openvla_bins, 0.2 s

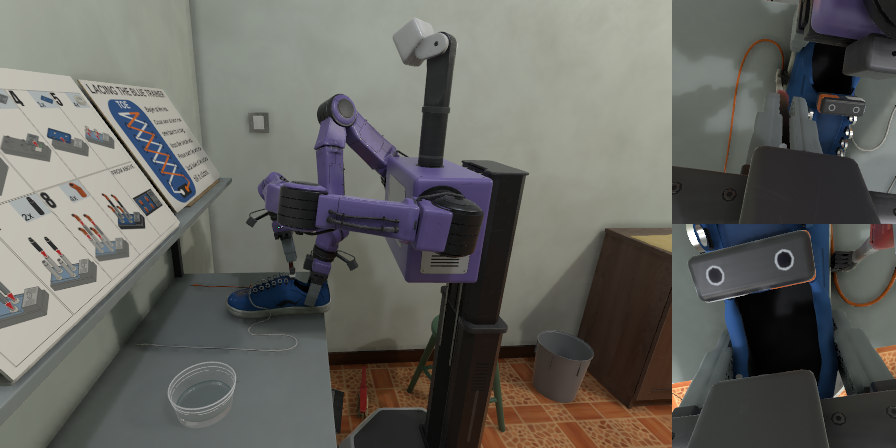R -75 206 1044, -31 91 28, -5 -31 95, 73. L -133 97 1064, 19 94 28, 2 28 -96, 9. Base. Camera 567, 2 -95 -31

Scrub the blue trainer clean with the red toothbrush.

128 128 128 128 128 128 170 128 128 128 129 130 128 0 128 128 128
